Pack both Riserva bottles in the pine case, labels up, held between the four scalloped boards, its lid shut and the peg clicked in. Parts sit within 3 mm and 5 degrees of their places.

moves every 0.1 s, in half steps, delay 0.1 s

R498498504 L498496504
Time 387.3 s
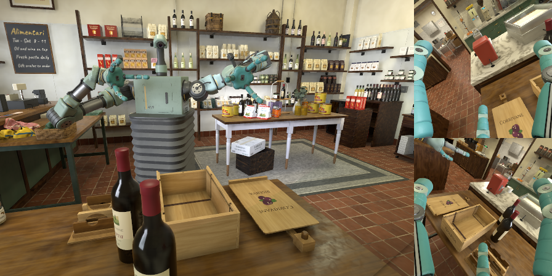C515 R424503479582507443442511419142t500418647i571541647m429541647e325547511 L538504445517507402401499483142t500582647i571459647m429459647e571481556

B500499503
B501497510
R497498503 B503494521
B505490531
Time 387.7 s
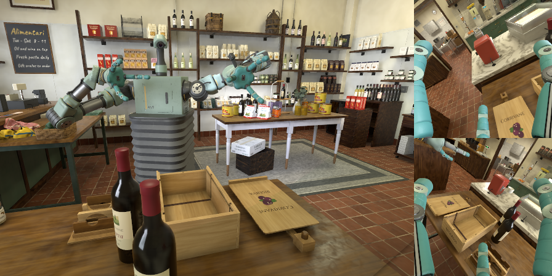C515 R426503478583507445445511417142t500418647i571541647m429541647e326547507 L542504448520507402402499480142t500582647i571459647m429459647e571480560

B507487541
B508485550
B509483559
B510481565
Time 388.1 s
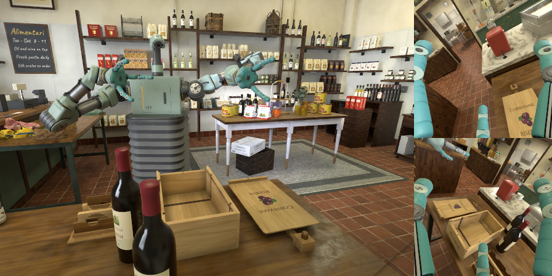C515 R435503474591507460460511409142t500418647i571541647m429541647e330547489 L554504465536507407407499464142t500582647i571459647m429459647e566480577

B511479571
B512477576
B513476579
B513476581
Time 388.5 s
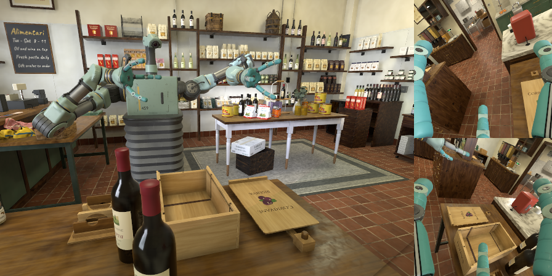C515 R447503473598507479478511403142t500418647i571541647m429541647e343547464 L565504487554507416416499446142t500582647i571459647m429459647e553481601

L497498500 B513476581
B513477580
B513477578
B512478574
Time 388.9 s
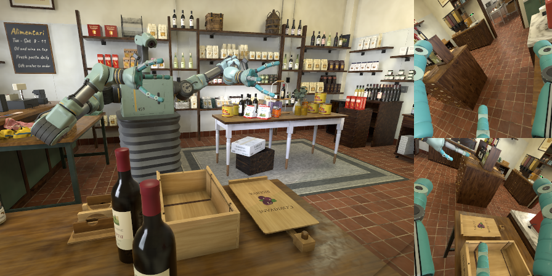C515 R461503474600507503502511401142t500418647i571541647m429541647e363547440 L573504515572507431431499428142t500582647i571459647m429459647e534481624

B511480569
B510482563
B508483556
B507486547
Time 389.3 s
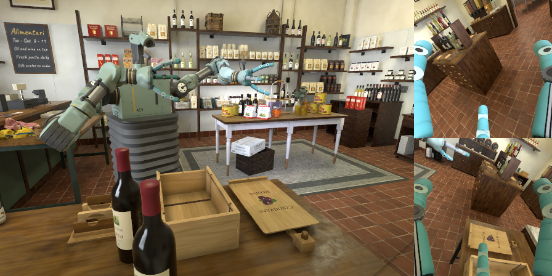C515 R472503477597507522521511403142t500418647i571541647m429541647e382547425 L574504539584507446446499416142t500582647i571459647m429459647e515481638

B506489537
B504492528
B502494518
hold
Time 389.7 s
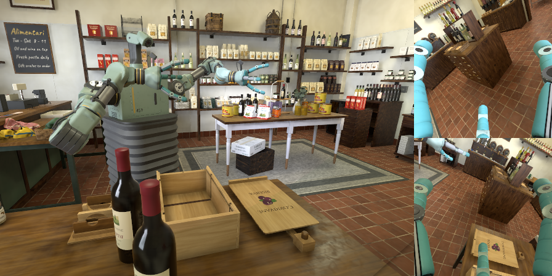C515 R477503479595507530530511405142t500418647i571541647m429541647e392547420 L573504550588507454454499411142t500582647i571459647m429459647e505481644

hold
hold
hold
hold
